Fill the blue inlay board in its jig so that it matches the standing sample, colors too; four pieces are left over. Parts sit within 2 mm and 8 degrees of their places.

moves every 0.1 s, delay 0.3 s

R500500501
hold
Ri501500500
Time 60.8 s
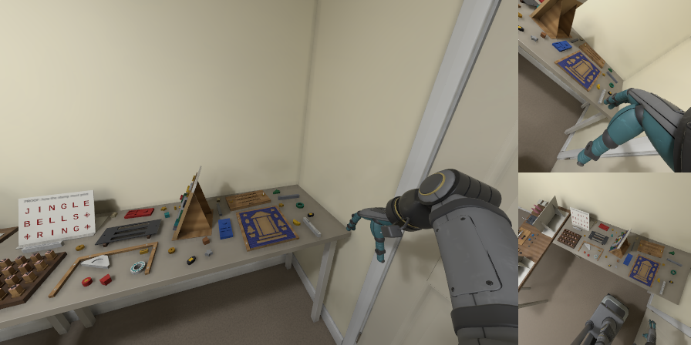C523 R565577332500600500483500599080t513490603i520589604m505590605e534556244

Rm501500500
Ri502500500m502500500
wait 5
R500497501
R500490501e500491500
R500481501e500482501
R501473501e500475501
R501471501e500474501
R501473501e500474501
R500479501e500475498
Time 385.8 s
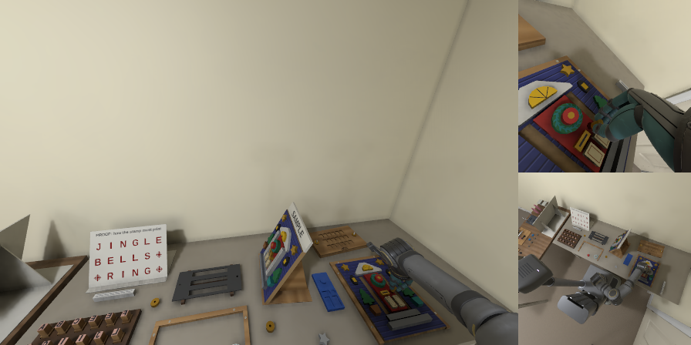C523 R615644348488599504598511517004t513530604i520546605m505547605e585577263

Rt501510497
hold
R499501500
hold
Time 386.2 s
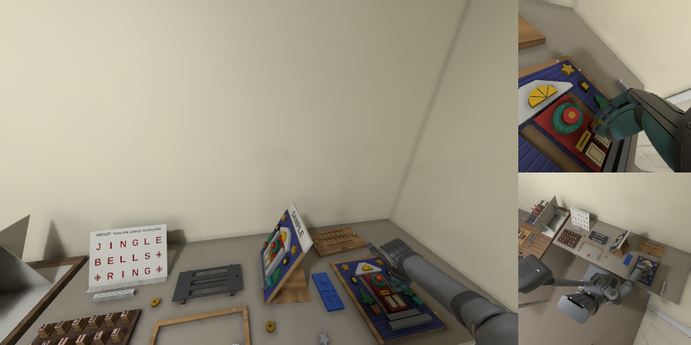C523 R615644348488599504598511517004t513530604i520546605m506547605e585577263

hold
R500500501
hold
hold
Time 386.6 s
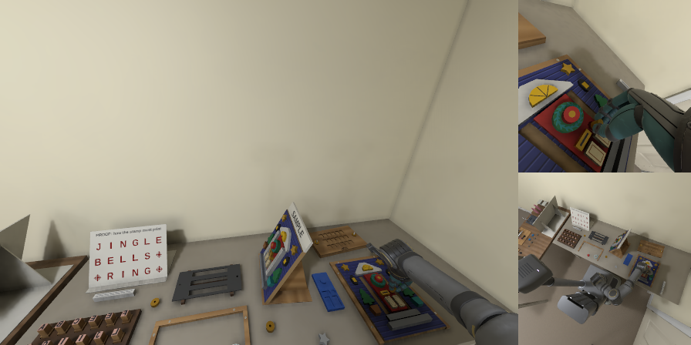C523 R615644348488599504598511517004t513530604i520546605m506547605e585577263

R500502502498500499500
R500504504496500499500
R500506504496500499500
R501506502
R502504500
R502502500
R501501500499500497500
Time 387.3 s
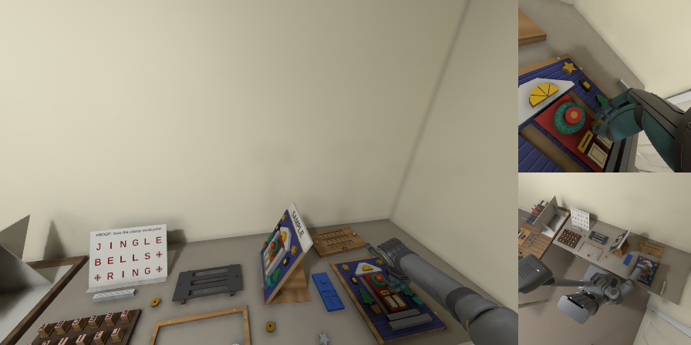C523 R615646349489599500598511516004t513530604i520546605m506547605e586578266

R499500500498500494500
R498501501498500493500
R497501501498500494500
hold
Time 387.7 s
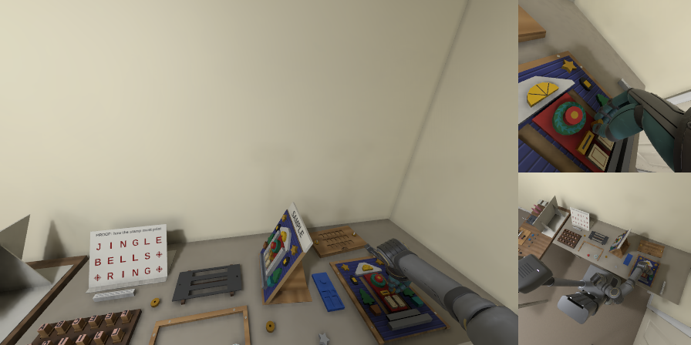C523 R616647349491600499598509516004t513530604i520546605m506547605e586578267

hold
hold
hold
hold
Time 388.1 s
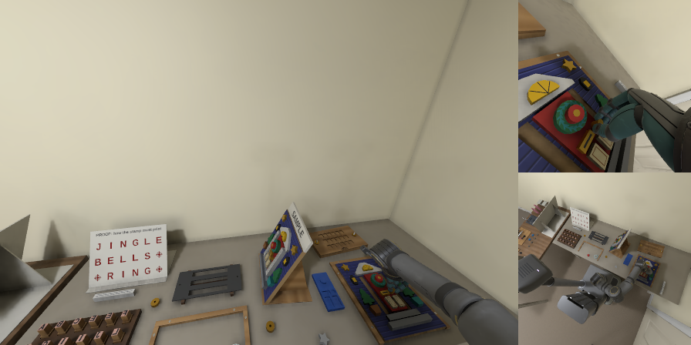C523 R615647349497600497599503516004t513530604i520546605m506547605e585577268

Rt501507498i499497499m499495498
Rt500503499i500499499m500498499
Rt500499500i500501500m500501500
Rt500499500i500501500m500502500
Rt500498500i500502500m500502500
Rt500497500i500502500m500502500
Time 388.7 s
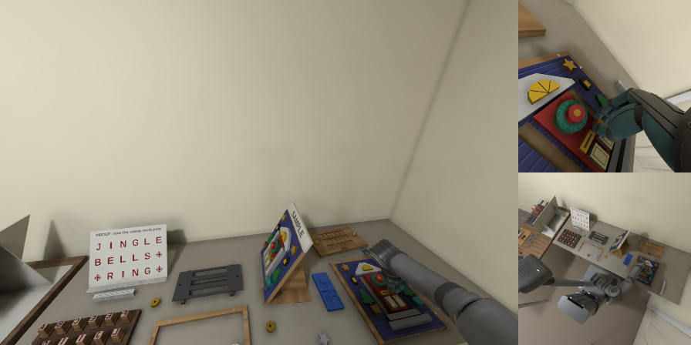C523 R615647349497600497599503516005t513529604i520547605m506547605e585577268

Rt500495500i500504500m500504500
hold
Ri500503500m500504500
Rt500499500
